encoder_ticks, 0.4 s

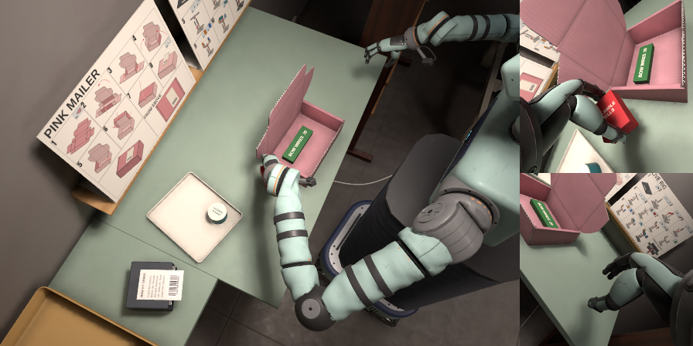R joints 7 66 -13 134 64 -66 45, 398 -256 149, 16 7 -98, 89 41 17, 49, tips 13 8 104, 18 70 106, 3 70 105. L joints 29 63 -33 116 77 -68 31, 451 233 110, 0 1 -100, -81 59 0, 65, tips 12 2 105, 17 -76 106, 3 -76 105. Torso joints 300. Base. Camera 215 633 1178, 23 -33 -92, -81 -59 1
2124,2799,1900,3574,2777,1298,2559,49,13,8,104,18,70,106,3,70,105,2381,2765,1670,3370,2922,1274,2405,65,12,2,105,17,-76,106,3,-76,105,300,0,0,2048

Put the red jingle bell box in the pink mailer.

2123,2800,1901,3575,2777,1298,2558,50,13,8,104,18,71,106,4,70,106,2431,2727,1623,3362,3017,1274,2232,50,11,-14,107,18,-68,107,3,-67,104,300,0,0,2048
